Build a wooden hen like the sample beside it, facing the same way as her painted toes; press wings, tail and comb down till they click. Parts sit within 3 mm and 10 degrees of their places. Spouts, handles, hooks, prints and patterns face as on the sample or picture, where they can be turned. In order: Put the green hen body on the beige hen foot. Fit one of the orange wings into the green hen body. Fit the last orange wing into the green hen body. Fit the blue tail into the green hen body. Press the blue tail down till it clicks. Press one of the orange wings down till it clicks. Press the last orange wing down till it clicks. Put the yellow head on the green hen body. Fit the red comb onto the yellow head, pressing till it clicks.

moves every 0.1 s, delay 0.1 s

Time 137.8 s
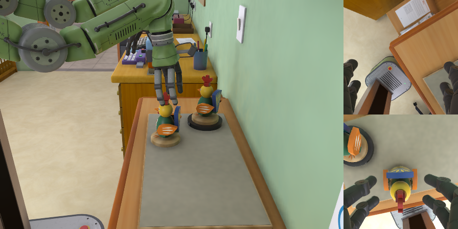C526 R499584454516599496482499402072t518456647i518544647m482544647r482456647e426541416 L473576540500600500585500447126t518574647i518426647m482426647r482574647e405534509

R519488492
R532485488
R542484485
R546484484
R543486485
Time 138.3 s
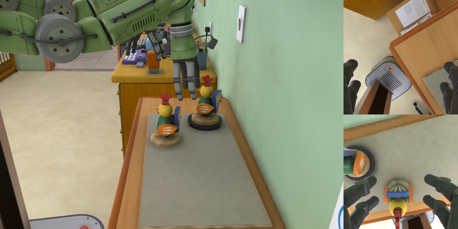C526 R514577449515599496481499402072t518456647i518544647m482544647r482456646e435536419 L473576540500600500585500447126t518574647i518426647m482426647r482574647e405534509

R531489489
R518492493
R507496496
R502498498
hold
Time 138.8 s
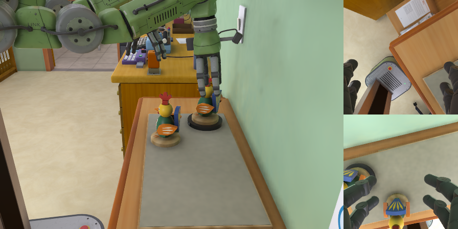C526 R526573445515599496482499402072t518456647i518544647m482544647r482456646e447531420 L473576540500600500585500447126t518574647i518426647m482426647r482574647e405534509

hold
hold
hold
hold
hold
hold
